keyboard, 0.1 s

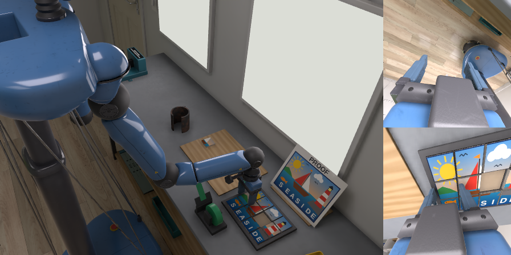R 225 1061 832, 0 100 0, 46 0 -89, 57. L -583 1096 1447, 0 100 1, 75 1 -66, 94. Base. Camera 1092, 0 64 76, 100 -1 0

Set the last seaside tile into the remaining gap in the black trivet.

R> a1 r3 w3 z7
